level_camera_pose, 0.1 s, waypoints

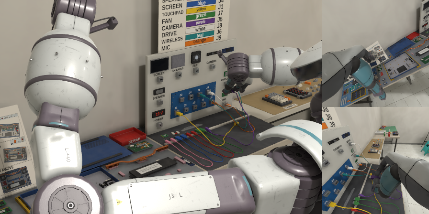R 302 666 1811, -33 82 46, 82 1 58, 0, tips 24 44 133, 27 71 135, 9 56 78. L -241 405 1096, 0 100 0, 63 0 -78, 119, tips 21 14 152, 30 -130 154, 6 -130 154. Base. Camera 887, 1 38 93, 100 -1 0
R576667703467582546582501558000t500500500i500500500m500500500 L440601524500600500563500422119t500500500i500500500m500500500 B500500500

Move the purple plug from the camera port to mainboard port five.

R571678704468582548583499556001t502512494i502488494
